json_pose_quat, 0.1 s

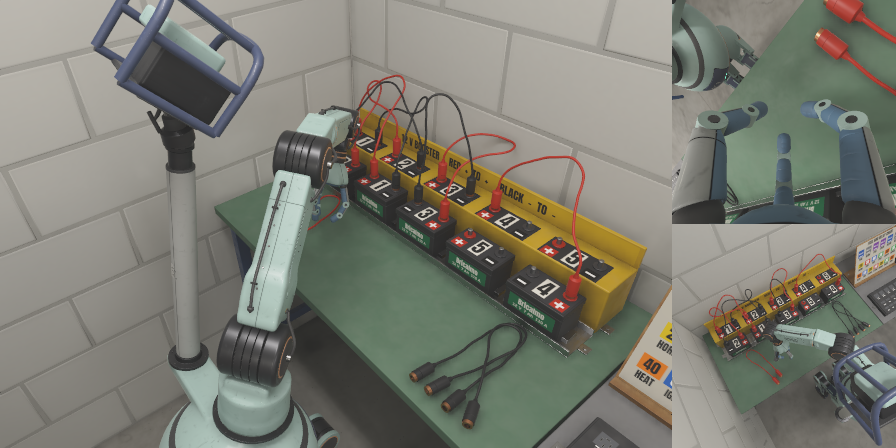R 346 317 129, -42 -13 -90, 86 25 -44, 44, tips 0 -30 147, 26 15 147, -26 15 147. Base. Camera -265 -626 949, 45 65 -61, 80 -60 -5
{"arm": {"position": [0.346, 0.317, 0.129], "rotation": [0.133, -0.583, -0.780, 0.185], "gripper": 0.044, "thumb": [0.000, -0.030, 0.147], "index": [0.026, 0.015, 0.147], "middle": [-0.026, 0.015, 0.147]}, "base": [0.000, 0.000, 0.000]}

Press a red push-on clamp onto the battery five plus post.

{"arm": {"position": [0.330, 0.369, 0.103], "rotation": [0.168, -0.592, -0.759, 0.214], "thumb": [0.000, -0.029, 0.147]}}
